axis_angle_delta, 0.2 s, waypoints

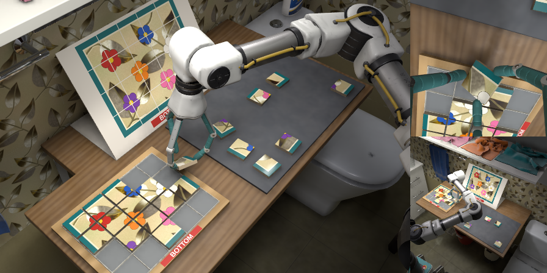R 606 -134 60, 2 15 -99, -93 38 4, 51, tips 0 -28 199, 30 14 200, -31 15 200. Base. Camera 204 388 859, 36 -56 -74, -84 -55 1

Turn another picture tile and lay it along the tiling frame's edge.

position: 1.1 3.7 -0.8; rotation: 0.08 -0.18 0.98 12.8; gripper: 3.6; thumb: 0.0 0.0 0.0; index: -0.8 -0.2 -0.2; middle: 0.8 -0.1 -0.1
